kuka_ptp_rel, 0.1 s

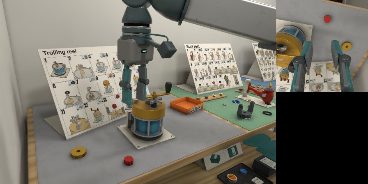R joints 39 103 155 160 0 -103 38, 638 -474 183, 1 0 -100, 97 23 0, 34. Torso joints 566. Base. Camera 846 -104 336, -48 -82 -32, -87 50 3

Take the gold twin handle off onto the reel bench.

PTP_REL {A1 1.25, A2 0.87, A3 -1.3, A4 -1.3, A5 0.08, A6 -0.84, A7 -12.59}
